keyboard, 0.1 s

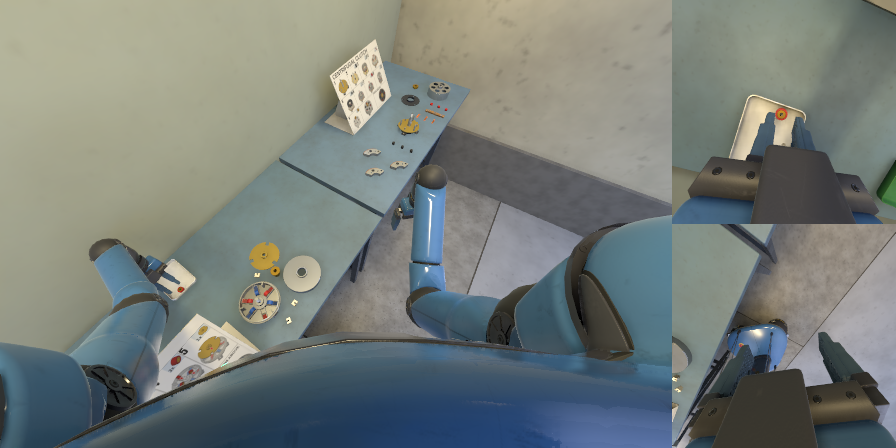R 246 716 424, 0 100 0, 99 0 17, 94. L -568 842 248, 30 94 -15, -44 0 -90, 27. Base. Camera 895, 0 86 51, 100 0 0

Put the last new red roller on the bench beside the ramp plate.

L> d1
